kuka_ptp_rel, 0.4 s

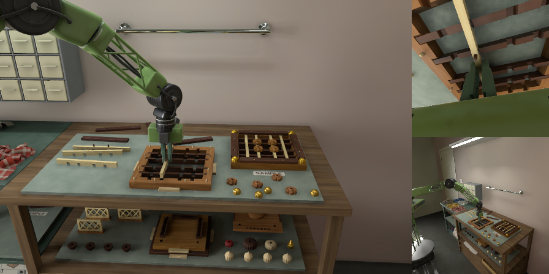R joints 9 72 63 -2 47 -43, 1065 -159 34, -4 -2 -100, 59 -80 -1, 8. Torso joints 816. Base. Camera 352 -942 625, 69 59 -42, 64 -76 -1

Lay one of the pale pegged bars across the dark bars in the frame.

PTP_REL {A1 0.43, A2 0.56, A3 1.17, A4 2.33, A5 -3.38, A6 -2.07}
GRIP(0.0)
